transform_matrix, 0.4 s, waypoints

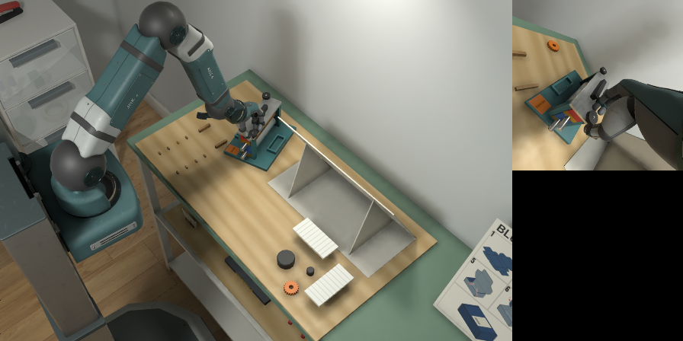R 574 115 143, 12 -19 -97, 88 48 1, 31, tips 15 24 124, 21 70 125, 4 70 125. Base. Camera -62 -895 1467, 33 52 -78, 83 -56 -2
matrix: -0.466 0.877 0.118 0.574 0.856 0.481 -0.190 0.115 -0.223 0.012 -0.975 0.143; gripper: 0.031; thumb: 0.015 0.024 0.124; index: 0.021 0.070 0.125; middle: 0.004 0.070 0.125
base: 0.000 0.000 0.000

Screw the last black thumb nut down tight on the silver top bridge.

matrix: -0.468 0.877 0.109 0.572 0.856 0.480 -0.192 0.115 -0.220 0.003 -0.975 0.140; gripper: 0.022; thumb: 0.015 0.025 0.124; index: 0.021 0.065 0.125; middle: 0.004 0.063 0.125
